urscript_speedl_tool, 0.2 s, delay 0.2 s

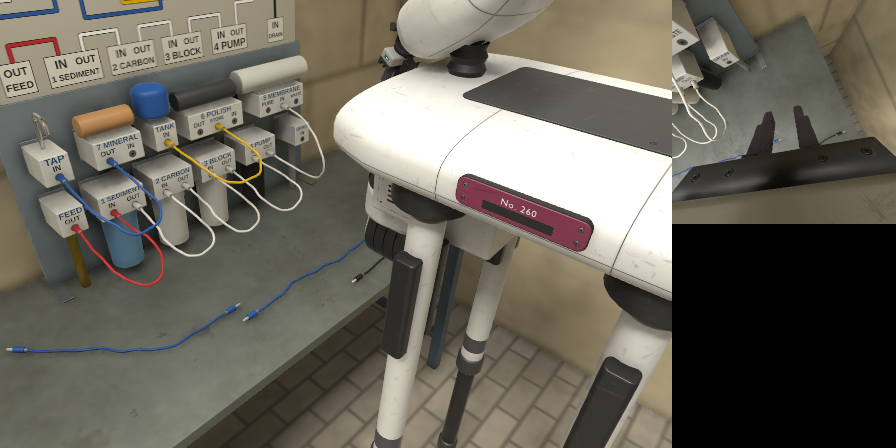R 162 451 1407, -26 90 36, 82 1 57, 28. Base. Camera 855, 2 55 83, 100 -3 0

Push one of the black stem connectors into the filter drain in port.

speedl(in_tool([-0.128, 0.239, -0.032, -0.16, 0.02, 0.39]), a=5)
rq_move(191)
set_base([0.000, 0.000, 0.00])
